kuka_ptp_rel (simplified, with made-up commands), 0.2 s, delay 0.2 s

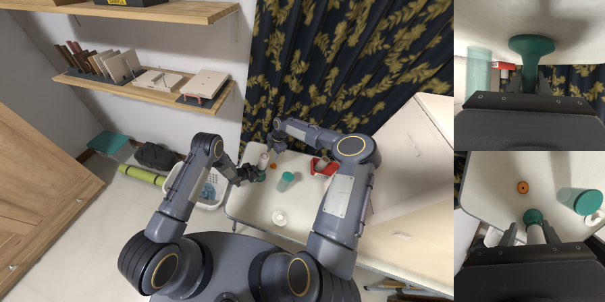R joints 10 61 28 65 -48 69 -90, 609 -174 179, -1 0 -100, -88 -47 1, 54. L joints -18 84 -7 85 -38 -42 0, 572 -130 62, 54 -71 -45, 80 60 1, 31. Torso joints 533. Base. Camera 50 9 842, 64 8 -77, 13 -99 0

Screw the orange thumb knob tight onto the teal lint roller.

R: PTP_REL {A1 1.33, A2 5.72, A3 -0.98, A4 -6.97, A5 -0.38, A6 -1.04, A7 -4.36}
L: GRIP(0.0)
